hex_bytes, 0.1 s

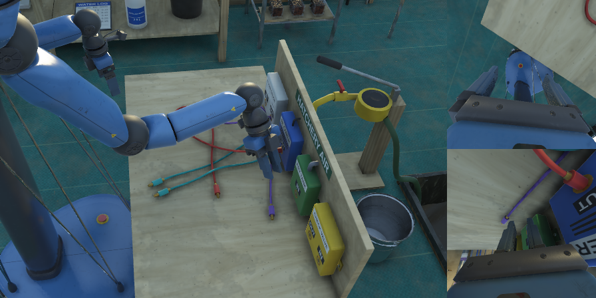R 179 986 800, 35 86 -37, 73 0 68, 25. L -317 973 1131, 12 99 5, 51 -2 -86, 94. Base. Camera 1864, 3 75 66, 100 -5 0

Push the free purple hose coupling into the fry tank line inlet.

7A57A88588C8810979BCB800800800800800800000800800800
